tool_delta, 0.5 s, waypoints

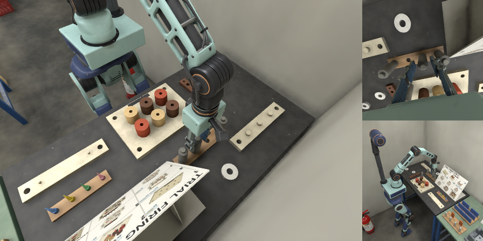R 67 537 271, 1 100 0, -74 0 -67, 48. Base. Camera 628, 2 84 54, 100 -3 0

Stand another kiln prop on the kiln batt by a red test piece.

R500500501500500500452 B500500500
